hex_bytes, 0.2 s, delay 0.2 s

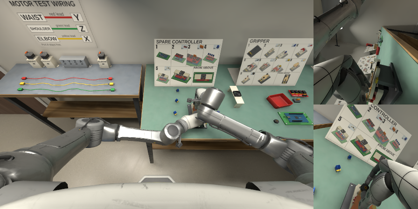R 228 617 439, -1 100 3, 16 -3 99, 9, tips 17 33 122, 18 68 123, 7 48 68, -11 47 60. L 224 614 359, 32 59 74, -88 48 0, 0, tips 22 -47 87, 19 -49 134, 7 -47 80, -11 -43 71. Base. Head 0 55. Camera 1532, 0 82 57, 100 0 0

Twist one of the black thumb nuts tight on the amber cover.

8028067FF7FD7F5985FFF800800800800800800800800800800800800800800800800800800FFF8008008008037F2809800800800800800800800800800800800
